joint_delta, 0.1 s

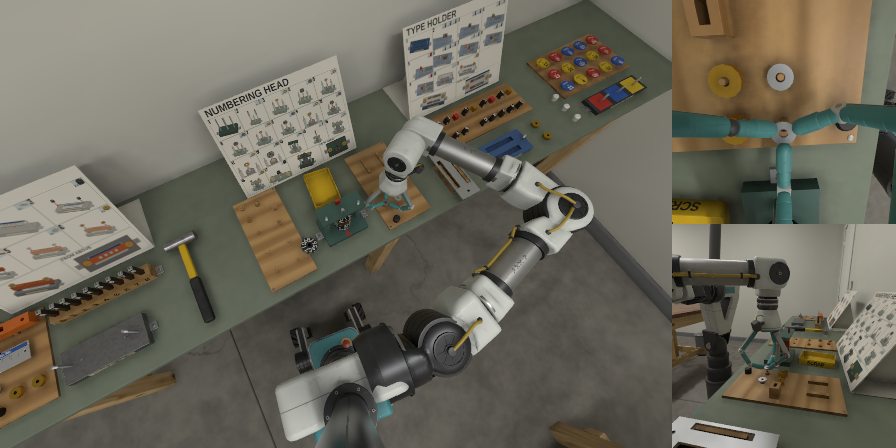R joints 113 73 -102 112 -85 91 65, 456 -315 7, 0 0 -100, -90 43 0, 16, tips 0 -14 166, 14 7 167, -13 7 167. Torso joints 251. Camera 141 -29 869, 34 -12 -93, -35 -94 0

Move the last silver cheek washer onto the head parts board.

R497502499502497497500485t500505497i492496496m508496496
